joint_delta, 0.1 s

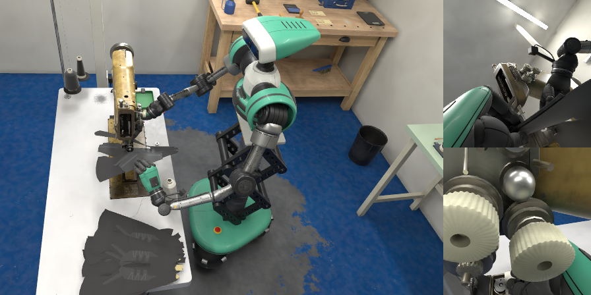R joints 43 9 -51 94 5 -67 92, 571 92 209, 26 60 -76, 93 -37 2, 0, tips 15 38 123, 16 56 124, 7 44 69, -10 40 60, -22 41 54. L joints 18 27 -8 62 -28 78 67, 519 212 190, 48 -86 -16, -7 15 -99, 0, tips 15 -37 126, 22 -52 126, 3 -50 126, -12 -47 122, -27 -49 110. Torso joints 306. Base. Camera 540 1251 1367, -22 -67 -71, -98 15 16

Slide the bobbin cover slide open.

R499500499488498514496506t500493502i499507502m499500502r500500505l501499501 L500500500501499499500500t502480493i498513495m501506497r500499500l500500500 B500500500
